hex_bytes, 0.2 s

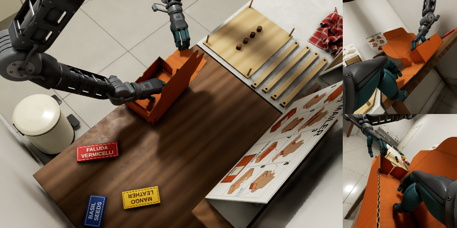R 3 1053 590, 32 94 10, 84 -33 44, 38, tips 15 22 124, 21 74 125, 4 74 126, -13 75 122. L 89 1062 840, 17 79 -59, -21 61 76, 45, tips 15 -17 124, 21 -77 126, 4 -77 125, -12 -77 122. Base. Camera 1079, 5 90 43, 100 -5 0

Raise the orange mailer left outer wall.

8008008008008008008488008008008008008008008008008008008008127D78268007EF7EB87B800800800800800800800800800800800800800800800
